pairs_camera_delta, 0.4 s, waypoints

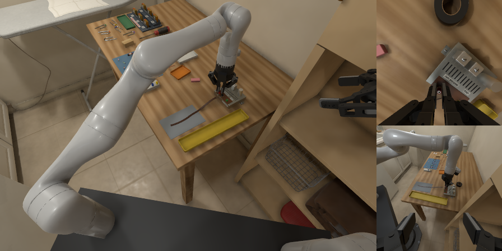R 333 -76 430, -51 -14 85, 73 -59 34, 85. L 147 -170 862, 0 56 83, 95 26 -18, 9. Camera 674, 0 -56 -83

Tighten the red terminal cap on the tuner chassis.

R: position x=+0 y=+0 z=+0 | L: position x=+0 y=+1 z=+0 rotation rx=+0.0 ry=+0.1 rz=+0.1 grip=+15
